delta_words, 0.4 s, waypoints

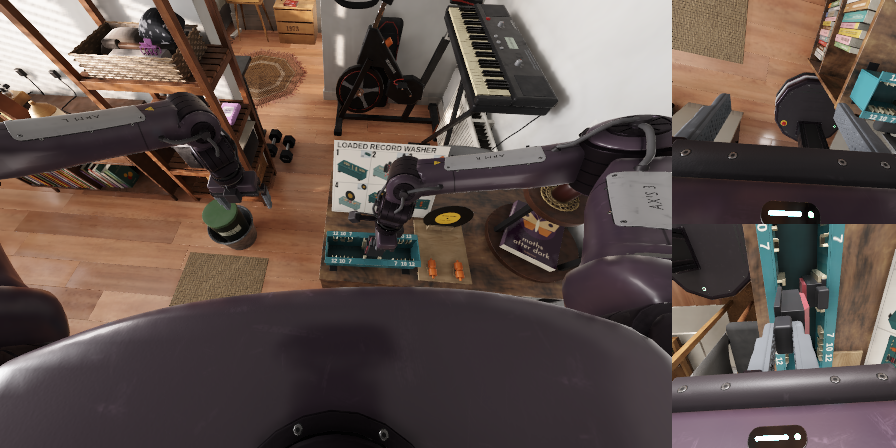R 131 634 257, 0 100 0, 4 0 100, 17. L -255 556 345, 0 100 0, 100 0 5, 110. Base. Camera 1608, 0 89 45, 100 0 0

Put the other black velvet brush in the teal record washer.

R down 32 tipaway 0 close 16 L right 0 B500500500
